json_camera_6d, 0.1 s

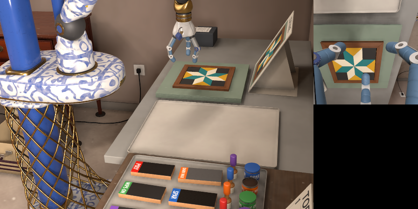R 113 -189 1675, 7 88 46, -69 -29 66, 80, tips 0 -48 147, 42 24 147, -42 24 147. Base. Camera 1594, -7 -88 -46
{"arm": {"position": [0.113, -0.189, 1.675], "rotation": [-0.719, 0.367, -0.590, -0.691, -0.292, 0.661], "gripper": 0.080, "thumb": [0.000, -0.048, 0.147], "index": [0.042, 0.024, 0.147], "middle": [-0.042, 0.024, 0.147]}, "base": [0.000, 0.000, 0.000]}

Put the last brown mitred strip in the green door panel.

{"done": true}
